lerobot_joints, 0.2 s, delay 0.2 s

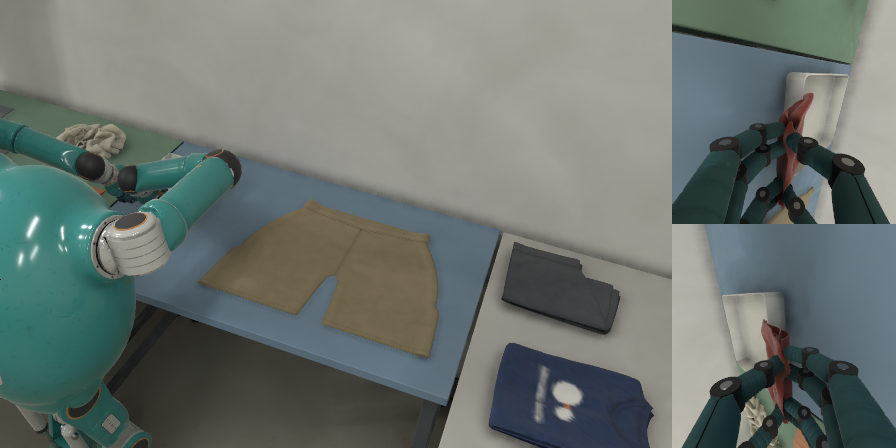R joints 101 16 -98 96 -142 68 109, 491 134 889, 67 22 -71, -69 -14 -71, 0, tips 0 -7 146, 12 8 146, -12 6 148. L joints 58 65 -67 130 -157 78 94, 477 215 885, 70 4 -72, 71 14 69, 0, tips 0 10 144, 12 -7 145, -12 -3 146. Torso joints 478. Base. Camera -746 -1059 2093, 71 36 -60, 51 -85 9
{"right_j1.pos": 100.6, "right_j2.pos": 16.2, "right_j3.pos": -98.4, "right_j4.pos": 96.1, "right_j5.pos": -142.0, "right_j6.pos": 67.5, "right_j7.pos": 108.5, "right_grip.pos": 0, "right_thumb_x.pos": 0.0, "right_thumb_y.pos": -7.3, "right_thumb_z.pos": 145.6, "right_index_x.pos": 11.5, "right_index_y.pos": 7.8, "right_index_z.pos": 145.6, "right_middle_x.pos": -11.5, "right_middle_y.pos": 5.6, "right_middle_z.pos": 147.6, "left_j1.pos": 57.5, "left_j2.pos": 65.3, "left_j3.pos": -66.8, "left_j4.pos": 130.4, "left_j5.pos": -157.3, "left_j6.pos": 78.3, "left_j7.pos": 93.7, "left_grip.pos": 0, "left_thumb_x.pos": 0.0, "left_thumb_y.pos": 10.4, "left_thumb_z.pos": 144.4, "left_index_x.pos": 11.5, "left_index_y.pos": -7.1, "left_index_z.pos": 145.1, "left_middle_x.pos": -11.5, "left_middle_y.pos": -3.3, "left_middle_z.pos": 146.3, "t1.pos": 477.9, "forward.pos": 0.0, "left.pos": 0.0, "turn_left.pos": 0.0}

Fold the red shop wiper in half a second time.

{"right_j1.pos": 98.5, "right_j2.pos": 15.2, "right_j3.pos": -99.9, "right_j4.pos": 96.6, "right_j5.pos": -145.5, "right_j6.pos": 68.5, "right_j7.pos": 110.8, "right_grip.pos": 0, "right_thumb_x.pos": 0.0, "right_thumb_y.pos": 7.0, "right_thumb_z.pos": 138.4, "right_index_x.pos": 11.5, "right_index_y.pos": -0.2, "right_index_z.pos": 142.1, "right_middle_x.pos": -11.5, "right_middle_y.pos": -7.3, "right_middle_z.pos": 141.4, "left_j1.pos": 55.9, "left_j2.pos": 64.4, "left_j3.pos": -69.2, "left_j4.pos": 130.4, "left_j5.pos": -161.4, "left_j6.pos": 78.1, "left_j7.pos": 95.6, "left_grip.pos": 0, "left_thumb_x.pos": 0.0, "left_thumb_y.pos": -0.5, "left_thumb_z.pos": 139.4, "left_index_x.pos": 11.5, "left_index_y.pos": -0.2, "left_index_z.pos": 142.1, "left_middle_x.pos": -11.5, "left_middle_y.pos": 5.2, "left_middle_z.pos": 142.2, "t1.pos": 477.8, "forward.pos": -0.1, "left.pos": 0.2, "turn_left.pos": 0.0}
